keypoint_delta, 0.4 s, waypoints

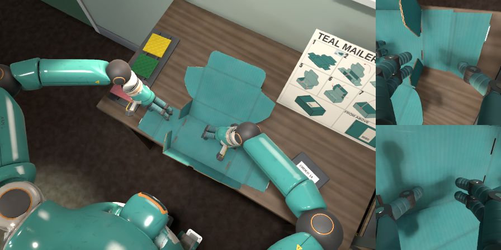R 15 1010 270, -37 91 19, -83 -42 37, 47, tips 0 -32 145, 12 33 146, -12 33 146. L -184 946 359, 31 94 -16, -82 35 44, 68, tips 0 38 145, 12 -47 147, -12 -48 146. Base. Camera 1042, -8 95 31, 100 8 0

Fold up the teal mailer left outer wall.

R500516496510506493482489506t500482502i500500500m500500500 L442549526547498473546447475t500511501i500500500m500500500 B500500500
